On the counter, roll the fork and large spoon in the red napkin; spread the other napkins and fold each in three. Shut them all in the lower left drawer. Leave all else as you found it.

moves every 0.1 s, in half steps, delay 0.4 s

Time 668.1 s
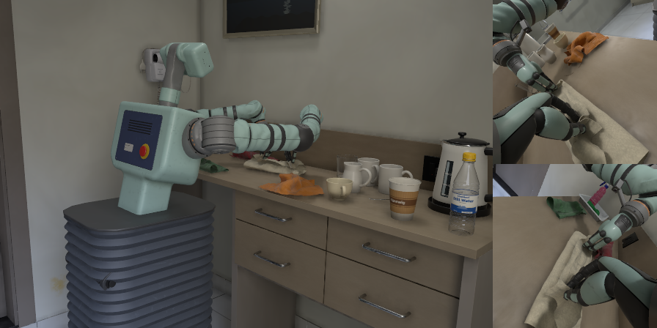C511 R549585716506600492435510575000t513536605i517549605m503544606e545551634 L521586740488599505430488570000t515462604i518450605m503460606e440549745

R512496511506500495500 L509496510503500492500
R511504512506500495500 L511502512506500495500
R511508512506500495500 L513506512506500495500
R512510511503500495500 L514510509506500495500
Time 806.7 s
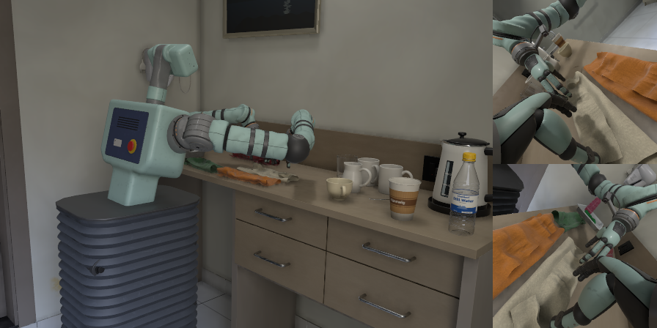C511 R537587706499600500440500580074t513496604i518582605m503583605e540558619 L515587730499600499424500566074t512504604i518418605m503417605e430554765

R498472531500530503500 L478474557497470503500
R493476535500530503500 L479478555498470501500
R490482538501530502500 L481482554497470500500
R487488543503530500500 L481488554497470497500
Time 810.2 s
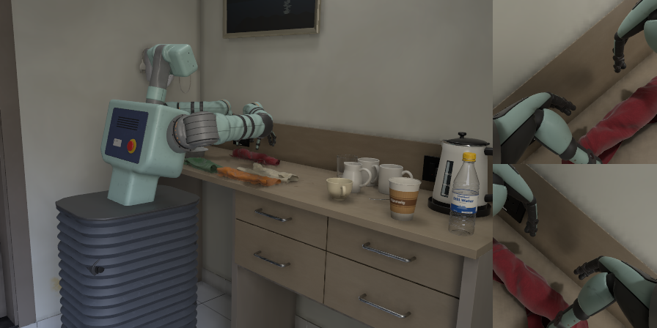C511 R524581776497598518572490568081t513492604i518586605m503586605e514546677 L501582800518598495427510432081t512507604i518414605m503414605e402544778

R497508500 L497508500
R494516502500500503500 L495516504498500501500
R494524505 L494522508
R495526507498500501500 L492526509498500501500
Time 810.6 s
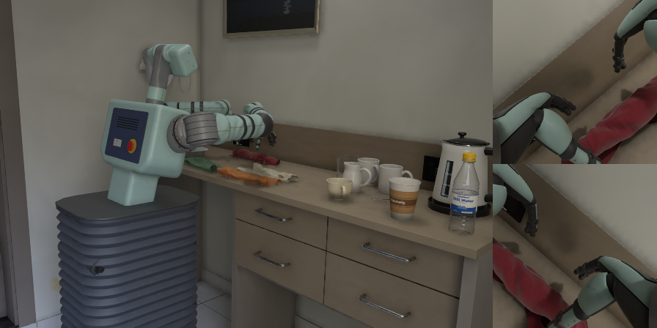C511 R524581776497598518572490568081t513492604i518586605m503586605e514546677 L501582800518598495427510432081t512507604i518414605m503414605e402544778

R492526507498500501500 L492526509497500503500
R494524505498500501500 L494524505
R494520502498500501500 L497520503
R497516500 L497518500501500502500
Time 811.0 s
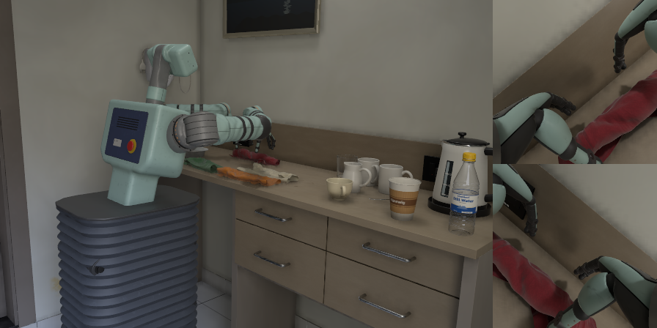C511 R523587778496598517573492568081t513492604i518586605m503586605e512549679 L500587802517598494427509432081t512507604i518414605m503414605e401546778

R499514496 L497514497
R500514494 L500512497
R499514496 L500512497500500500500
R499512496 L499512496
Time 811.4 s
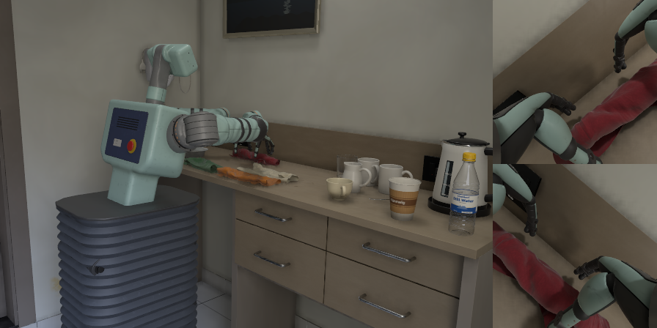C511 R522593780495599516573493568081t513492604i518586605m503586605e509551681 L499593804516599493427507432081t512507604i518414605m503414605e401549778

R499510496 L499510496
R499508496 L500508497
R499504496 L500504497
hold
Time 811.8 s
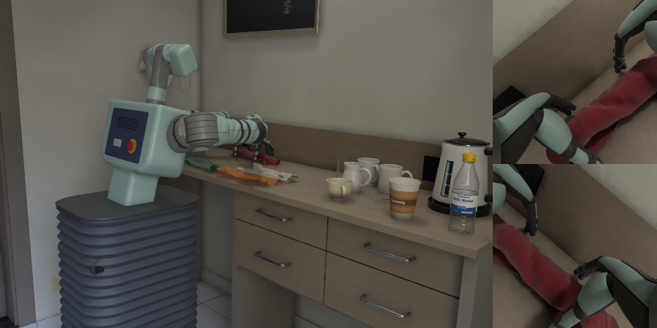C511 R522597780495599516573493568081t513492604i518586605m503586605e508553681 L499596804516599493427507432081t512507604i518414605m503414605e401551778

hold
hold
Rt500506500i500497500m500495500 Lt500493500i500506500m500505500
hold
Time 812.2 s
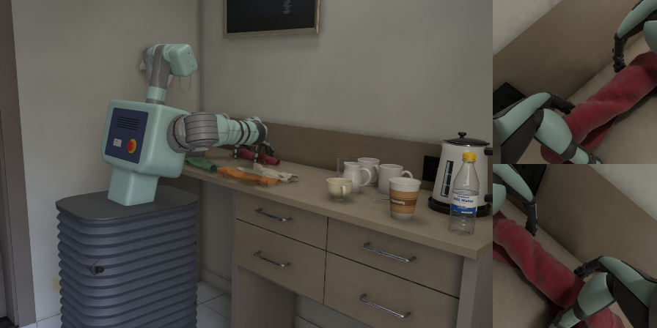C511 R522598780495599516573493568081t513492604i518586605m503586605e508554681 L499598804516599493427507432081t512507604i518414605m503414605e401552778

Ri500496500m500495500 Lt500493500m500506500
Rt500505500i500496500m500495500 Lt500494500i500505500m500505500
R500498494t500506500i500496500m500495500 Lt500493500i500505500m500505500
Rt500506500i500496500m500495500 Lt500493500i500505500m500505500
Rt500506500i500496500m500495500 Lt500494500i500505500m500505500
R499498496t500506500i500496500m500495500 Lt500494500i500505500m500505500
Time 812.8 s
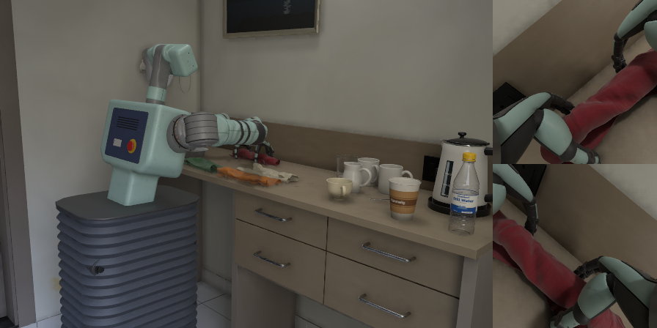C511 R522598780495599516573493568072t513498604i518582606m503581605e508554681 L499598804516599493427507432069t513501604i518420605m503419605e402552778

Rt500506500i500496500m500495500 Lt500494500i500505500m500505500
Rt500506500i500496500m500495500 Lt500495500i500505500m500505500
Rt500506500i500496500m500495500 Lt500495500i500505500m500505500
Rt500506500i500496500m500495500 Li500505500m500505500
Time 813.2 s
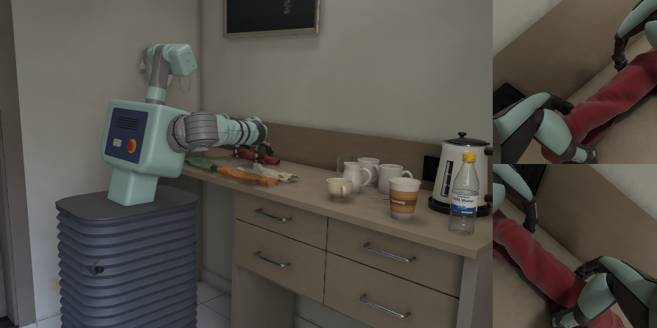C511 R522598780495599516573493568061t513503604i518577606m503575605e508554681 L499598804516599493427507432054t513493604i518426605m504425605e402552778

Rt500506500i500496500m500495500 Lt500496500i500505500m500505500
Rt500505500i500496500m500495500 Li500505500m500505500
Rt500505500i500496500m500495500 Lt500497500i500505500m500505500
Rt500504500i500495500m500495500 Lt500497500i500505500m500505500
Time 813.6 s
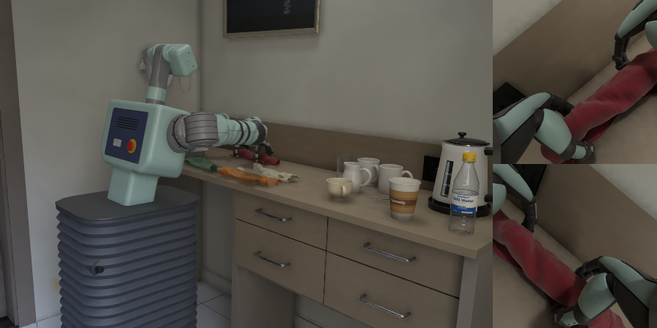C511 R522598780494599516573493568050t513508604i518572606m503569605e508554681 L499598804516599493427507432043t513487604i518432605m504431605e402552778

Rt500504500i500495500m500495500 Lt500497500i500505500m500505500
Rt500504500i500495500m500495500 Lt500496500i500505500m500505500
Rt499504500i500494500m500495500 Li500505500m500505500
Rt499504500i500494500m500495500 Lt500496500i500505500m500505500
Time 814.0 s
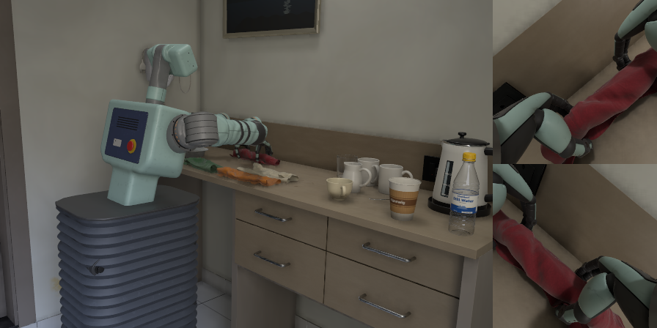C511 R522598780495599516573493568040t513512604i518567606m503563605e508554681 L499598804516599493427507432034t512484604i518438605m504437605e402552778

Rt500504500i500494500m500495500 Li500505500m500505500
Rt500504500i500493500m500495500 Lt500496500i500506500m500505500
Rt500505500i500493500m500495500 Lt500496500i500506500m500505500
Rt500505500i500493500m500494500 Lt500496500i500506500m500505500
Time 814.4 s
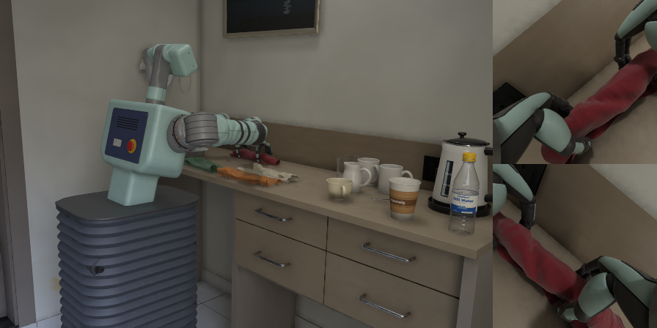C511 R522598780495599516573493568032t513515604i518561606m503557605e508554681 L499598804516599493427507432025t512481604i518444605m504443605e402552778

Rt500506500i500492499m500494500 Lt500495500i500507500m500505500
Rt500506500i500492499m500494499 Li500508499m500506499
Rt500502500i500492499m500493499 Lt500494500i500509499m500506500
Ri500493500m500494500 Lt500498499i500509498m500507499
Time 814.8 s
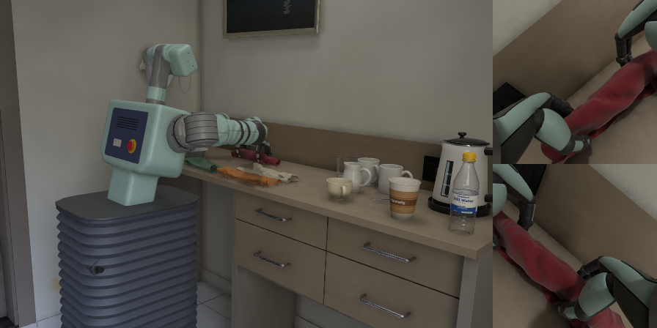C511 R522598780495599516573493568025t513517605i518556606m503553606e508554681 L499598804516599493427507432018t512478604i518448606m504447605e402552778

Ri500494500m500494500 Li499504498m500507499
Ri500493499m500494500 Li499503499m500507499
Ri500492498m500494499 Li499501499m500506499
Rt500508499i500495499m500498499 Lm500506500
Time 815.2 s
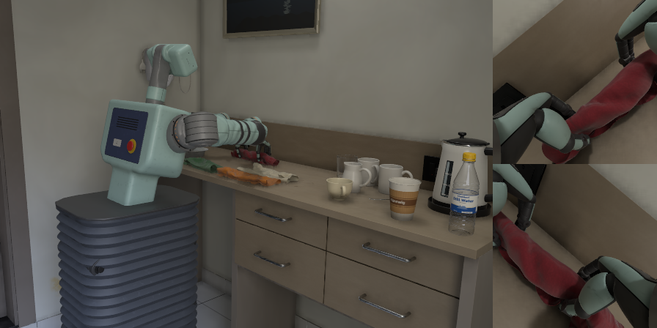C511 R522598780495599516573493568016t513520605i518549606m503547606e508554681 L499598804516599493427507432014t512478605i518453607m504451606e402552778

Rt501514498i499493498m501497498 Lt501494499i500504499m500502499
Rt501517497i499493497m501497498 Lt501489498i499506498m500503498
Lt502486497i499508497m500503497
Rm500496498
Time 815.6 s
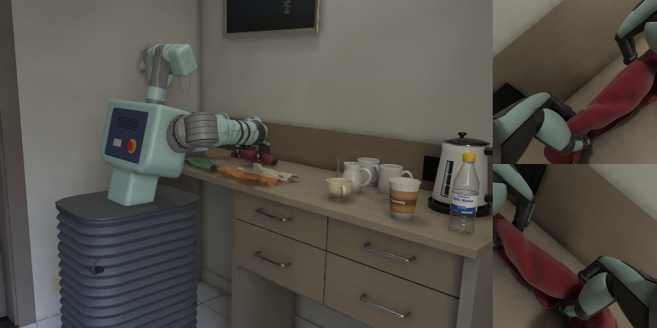C511 R522598780495599516573493568011t513518605i518542605m503540606e508554681 L499598804516599493427507432010t512479605i518456606m503457606e402552778

Ri499495498
hold
hold
Rt501510498m500496499
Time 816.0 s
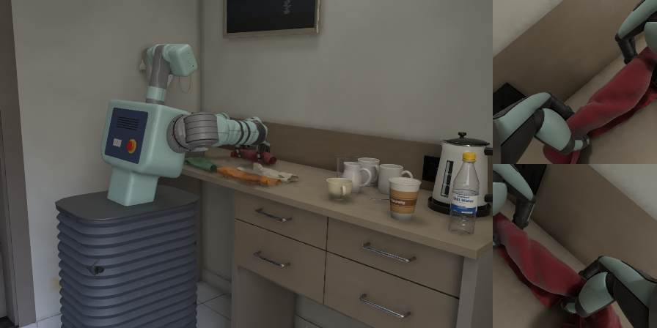C511 R522598780495599516573493568002t513524605i518539604m504540605e508554681 L499598804516599493427507432006t512477604i517458605m503459605e402552778

Rt501507498i500497499m500497499
Rt501506499i500498499
Rt501507499i500497499
Rm501496499
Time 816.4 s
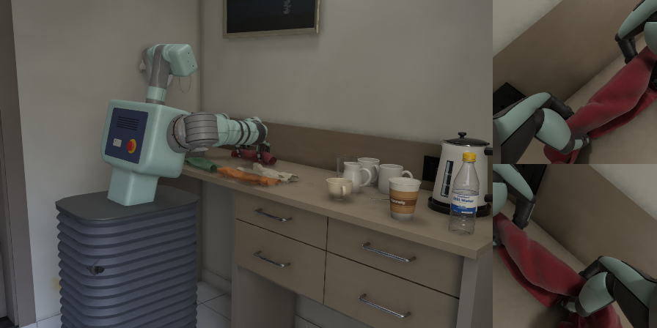C511 R522598780495599516573493568002t512524605i517538604m503540605e508554681 L499598804516599493427507432006t512477604i517458605m503459605e402552778

Rt501509498i500497499
hold
Rt501511497i499496498m500496498
Rt501512497i499495498
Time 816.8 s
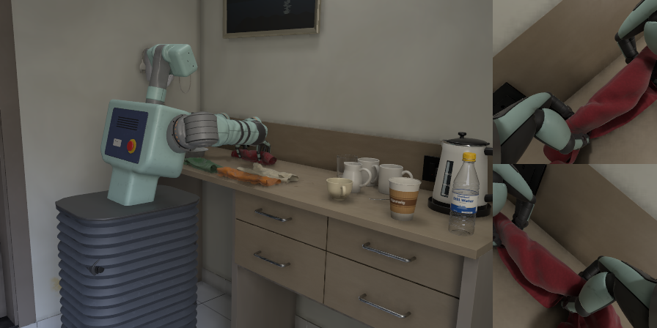C511 R522598780495599516573493568003t512524605i518538604m503540605e508554681 L499598804516599493427507432006t512477604i517458605m503459605e402552778

Rt501513497m500495498
Ri499494498
hold
Rt501514496
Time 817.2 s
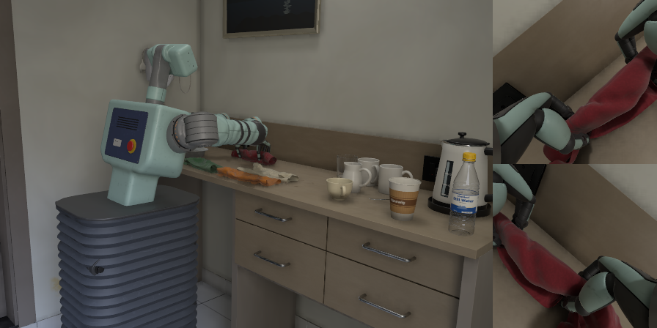C511 R522598780495599516573493568002t512524605i518538604m504539606e508554681 L499598804516599493427507432006t512477604i517458605m503459605e402552778

hold
hold
hold
hold
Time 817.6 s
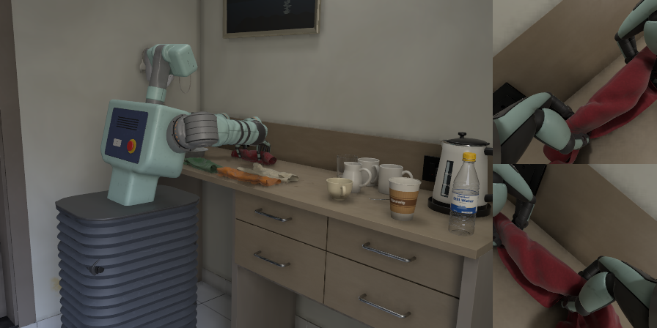C511 R522598780495599516573493568002t512524605i519538604m503539606e508554681 L499598804516599493427507432006t512477604i517458605m503459605e402552778

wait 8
R499492496t502516495i498492496m501494497 L499492496t502485496i500509497m501504498
R499486496t502517495 L499484496t502484496m501505498
R499478493 L499478496
R499472493t501513497i498495498m500495498e501484502 L499476493t501483495i498511495m501506497
R499472493t501509498i498497499m500496498e498482504 L499474493t501482495m500506497
R498474494 L499474496
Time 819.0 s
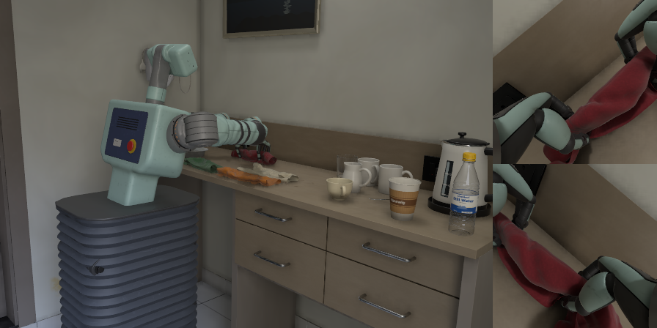C511 R522598780495599516573493568001t512525605i519537604m503539606e508554681 L499597804516599493427507432006t512477604i518458606m503459605e401551778

R498478494 L499478496
R500482494 L500482494t501481495i495509496m501505498
R500488494 L500488494
Lt501481495i496509496
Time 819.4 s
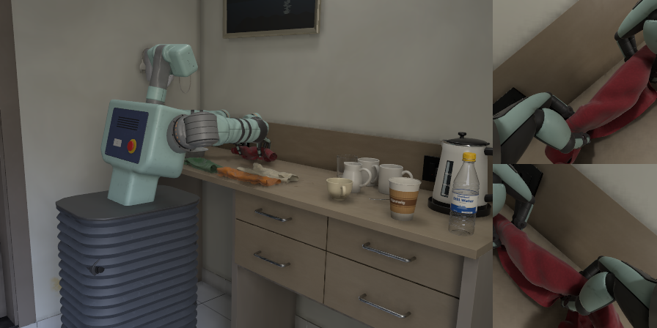C511 R522593779495599516573493568001t512525605i518538604m503539606e510551680 L499593803516599493427507432005t513477605i521460605m503460605e401549778

Li499510496
Lm501506497
hold
Lt501481495m501507497
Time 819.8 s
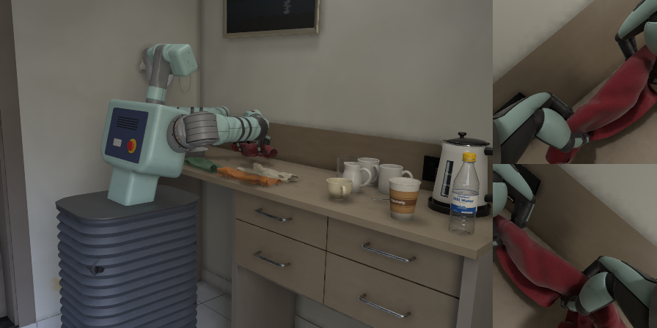C511 R522591779495599516573493568001t512525605i517538604m503539606e510550680 L499590803516599493427507432003t513476605i518460605m503461605e401548778

Lt501481494m501506497
hold
hold
hold
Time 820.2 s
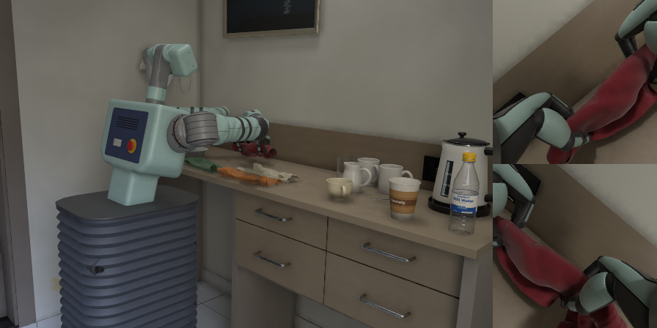C511 R522590779495599516573493568001t512525605i517538604m503539606e510550680 L499590803516599493427507432002t513476605i522461605m503461605e401548778

hold
hold
Li495509496
hold
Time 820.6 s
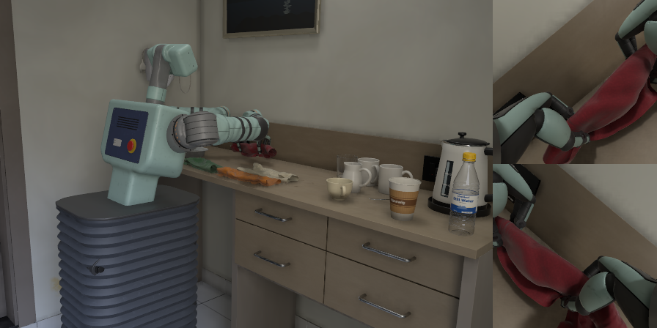C511 R522590779495599516573493568001t512525605i517538604m503539606e510550680 L499590803516599493427507432002t513476605i522461605m502462606e401548778

hold
hold
hold
hold
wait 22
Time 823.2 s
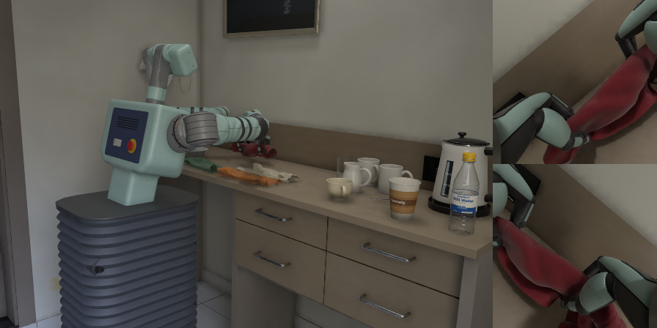C511 R522591779495599516573493568001t512525605i517538604m503539606e510550680 L499590803516599493427507432002t513476605i522461605m502462606e401548778

hold
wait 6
R502494493 L500496494
R504494489 L502494490
R505496482 L507494483
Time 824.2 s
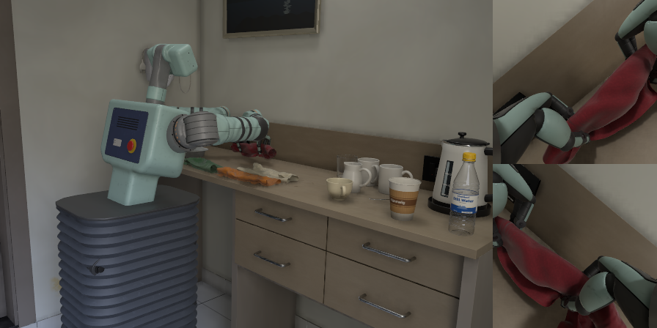C511 R522591779495599516573493568001t512525605i517538604m503539606e510550680 L499590803516599493427507432002t513476605i521461604m502462606e401548778

R509496476 L511496477
R513496470 L513496470
R517496464 L517494464e520496496
R520494459t502511497i500495498 L520494459e522494494
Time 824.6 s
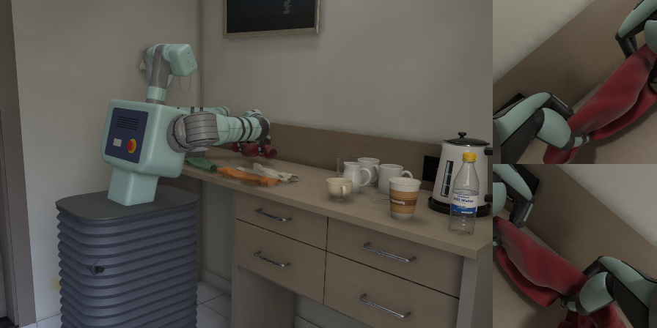C511 R523590777495599516573493568001t512525605i517538604m503539606e512550679 L500590802516599493427507432002t513476605i521461604m502462606e402548778

R520494456t502512496i500494497m501495497 L520494456
R521496455t502514496i499493497 L521494455
R523496456t502515496 L521496457
R523496456t502516495i498492496m501494496 L523496456
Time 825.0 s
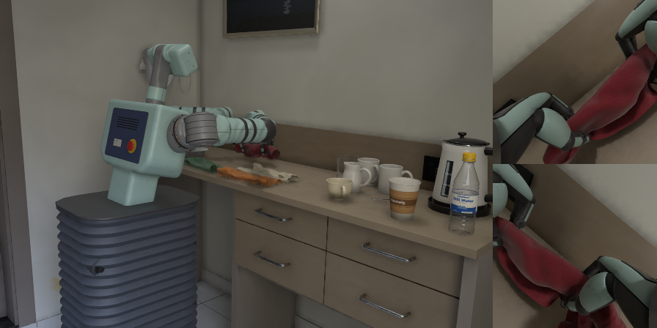C511 R526590772495599516573493568001t512525605i517538604m503539606e517551674 L503590796516599493427507432002t513476605i521461604m502462606e404547778

R521494457t502517495 L521496455
R520496456 L520494456
R520496456m499494497e522496465 L521494457
R523494456 L520496456
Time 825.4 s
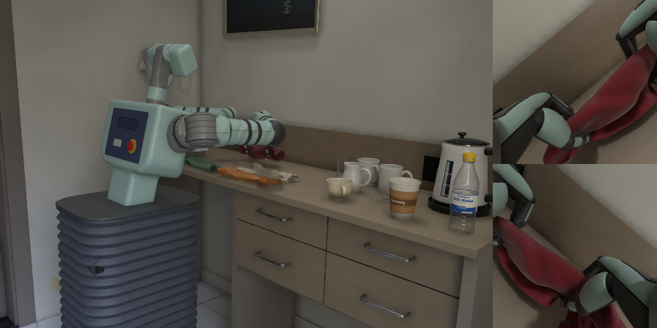C511 R532590761495599516573493568001t512525605i517538604m504539606e527552663 L509590786516599493427507432002t513476605i521461604m502462606e410547776

R521496457 L520496456
R521496457 L520496456
R520496459 L518496457
R517498459 L518498460
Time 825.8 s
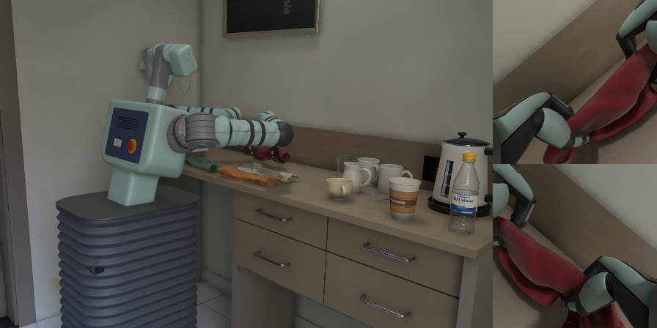C511 R536590753495599516573493568001t511525605i515538604m504539606e531551656 L513590778516599493427507432002t513476605i521461604m502462606e414547774

R515498460 L517498459
R515498460 L515498460
R515498460 L515498460
R515498460 L515498460
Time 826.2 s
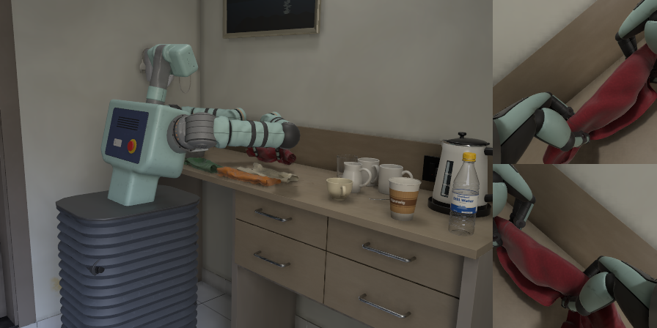C511 R541590743495599516573493568001t511525605i515538604m503539606e536551645 L519590767516599493427507432002t513476605i521461604m502462606e421547771

R517500461 L515498460
R517498461 L515500460e528498481
R515498460 L515500460
R515500463 L514500464
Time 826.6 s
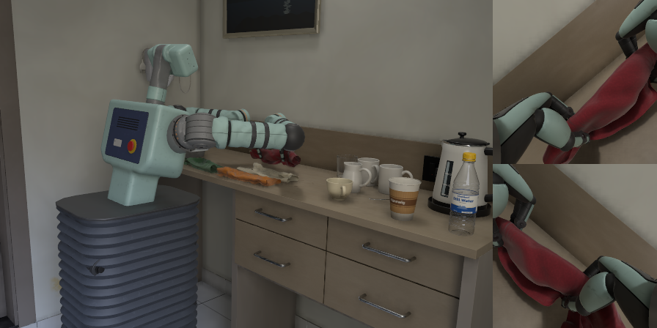C511 R545590735495599516573493568001t511525605i515538604m503539606e538551638 L522590760515599494427507432002t513476605i521461604m502462606e425547769

R512502468 L512502468
R509506476 L507506475
R505510485 L504508483
R502512490 L501512492
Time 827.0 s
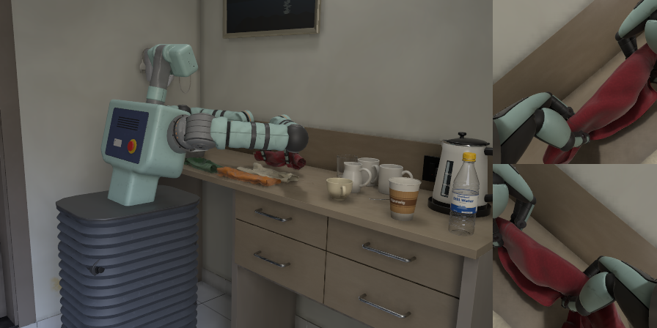C511 R549591727495599516573493568001t511525605i515538604m503539606e540551629 L526591751515599493427507432002t513476605i521461604m502462606e431547765

R500514494 L499514496
R499512496 L499514496
R499512496 L499512496
R499510496 L499508496
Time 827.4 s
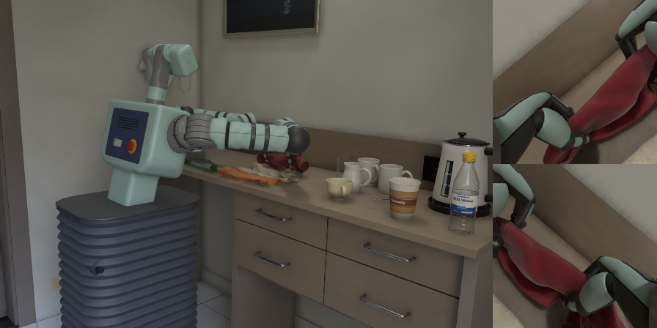C511 R551594722494599516573493568001t511525605i515538604m503539606e540552623 L529593746515599493427507432002t513476605i521461604m502461606e435548761

R499506498 L497506497
R497502500 L497504497
R497500500
L497502500
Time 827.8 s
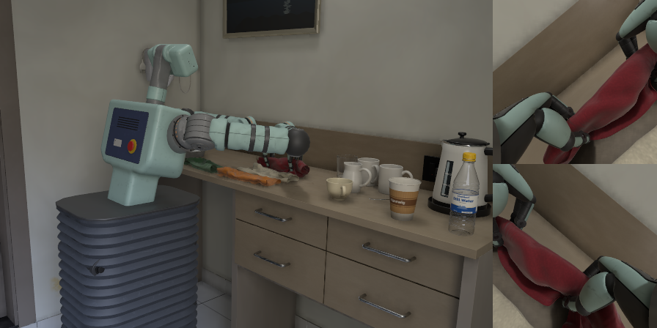C511 R552597721494599516573493568001t511525605i515538604m503539606e540554622 L529597745515599493427507432002t513476605i521461604m502462606e435550761

hold
hold
Rt503516495
Rt502507498i502500500m500505500 Lt500491498i496499500m500494501
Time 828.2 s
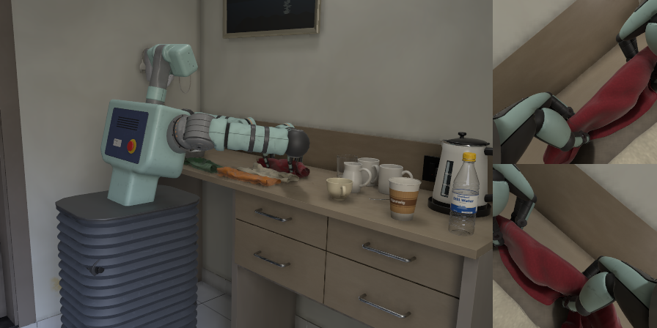C511 R552598721495599516573493568001t511525605i515538604m503539606e540554622 L529597745516599493427507432002t513476605i521461604m502462606e435551761

Rt502488501i502519504m499526502 Lt500510500i498480503m500475502
Rt502475500i502536503m500534501 Lt500523499i498462501m500465501
Rt501472500i502539500m501534499 Lt500527499i499465500m501468499
Rt500481499i501526498m501525497 Lt500520499i498474497m502482498
Rt500488498m501512497 Lt500509499m501489498
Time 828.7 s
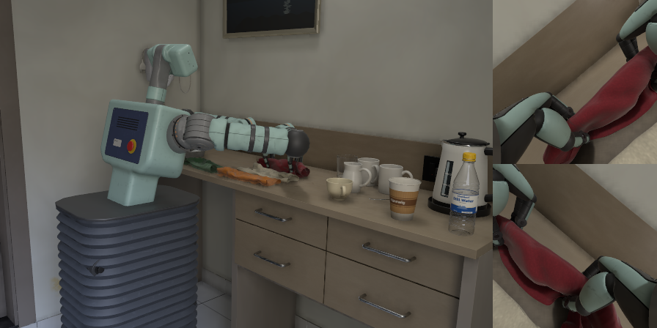C511 R552598721495599516573493568002t511526605i516539604m503541606e540554623 L529597745516599493427507432004t513476605i520460605m502459606e435551761

Rt500496499m500504499 Lt500502500
Rt500499500m500499501
Rt500501501m500499501 Lm500499500
Rt500502500
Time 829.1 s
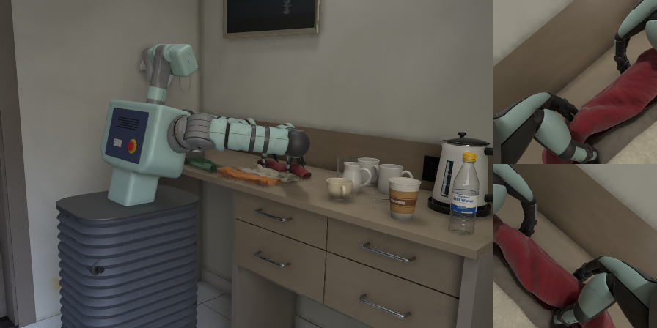C511 R552598721494599516573493568065t512500605i518577606m504579605e540554623 L529598745515599493427507432063t513500605i518424606m503425606e435551761

hold
hold
hold
hold
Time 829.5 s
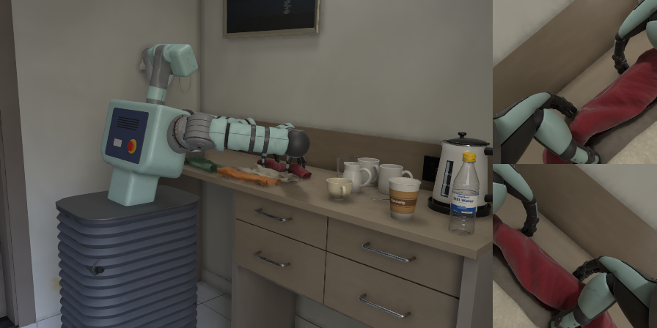C511 R552598721495599516573493568069t512498605i518579605m504580606e540554622 L529598745516599493427507432068t513501605i517421605m503421605e435551761

hold
hold
hold
hold
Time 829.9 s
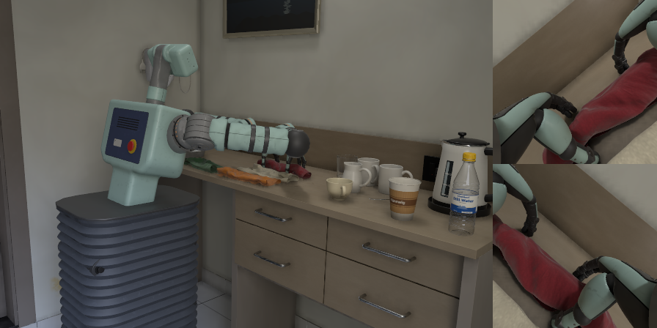C511 R552598721495599516573493568067t513500604i518579605m504580606e540554622 L529598745516599493427507432068t513501605i517421605m503421605e435551761

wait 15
R496496501 L496498501
hold
hold
hold
R497492500 L497492500
R497486500 L496486501
R499480498 L496480501
R499476498 L496476498
R497474500 L496474498
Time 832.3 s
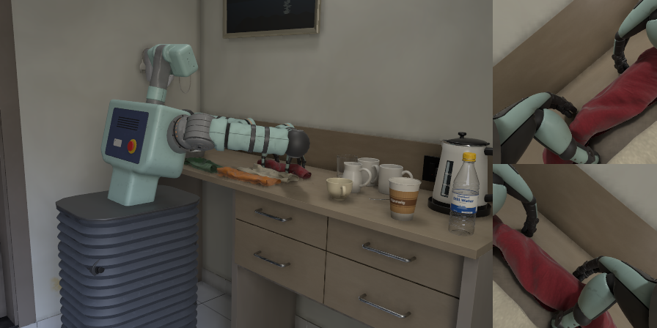C511 R551598721494599516573493568067t513500604i518579605m504580606e540554623 L529598745515599493427507432068t513501605i517421605m503421605e435551761

R497472500 L496474501
R497470497 L493474504
R496470495e500482500 L488470505
R496468493 L481466509
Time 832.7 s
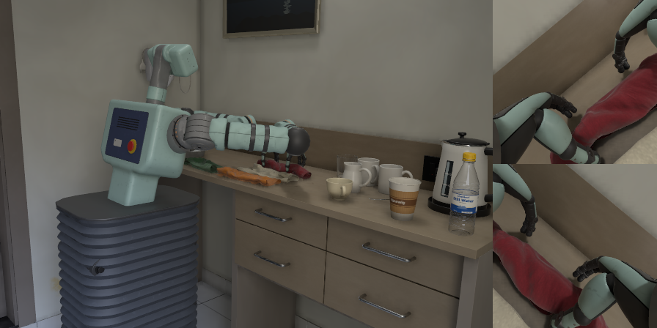C511 R552594721495599516573493568067t513500604i518579605m504580606e540552623 L529594745516599493427507432068t513501605i517421605m503421605e435550761

R495464491 L475466511
R494464490 L474466512
R496466490 L474466512
R496472493 L479472510
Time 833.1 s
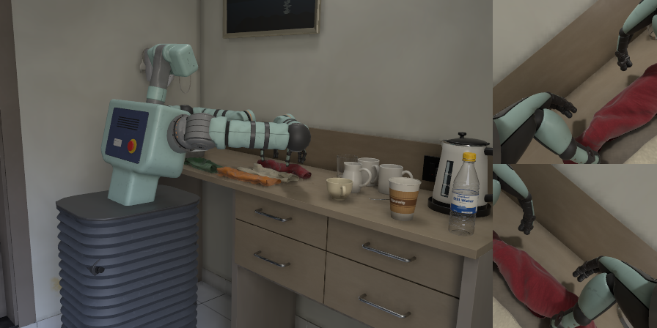C511 R552588720495599516573493568067t513500604i518579605m504580606e541549622 L527588747516599493427507432068t513501605i517421605m503421605e434546762

R496480495 L484480506
R497490497
L496494501
L497496500
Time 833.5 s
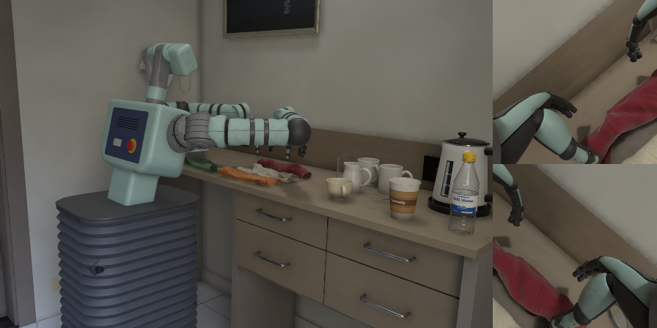C511 R551581718495599516573493568067t513500604i518579605m504580606e541544620 L522581749516599493427507432068t513501605i517421605m503421605e428542766

hold
hold
B494499500
B483497500
B471494500
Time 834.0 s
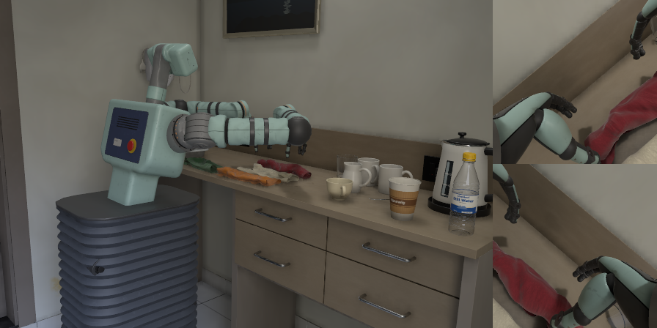C511 R551580718494599516573493568067t513500604i518579605m504580606e541544620 L521580750516599493427507432068t513501605i517421605m503421605e428541767

R491488489 B461492500
B452491499
B445490499
B441488500
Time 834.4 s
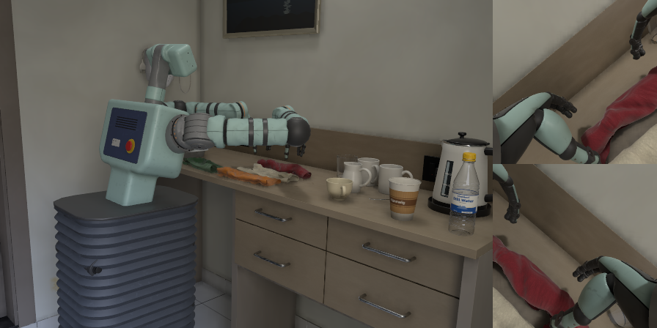C511 R549581715494599515573494568067t513500604i518579605m504580606e539544617 L519581747515599493427506432068t513501605i517421605m503421605e425541764

B439488500
B438488499
B441488499
B446489500
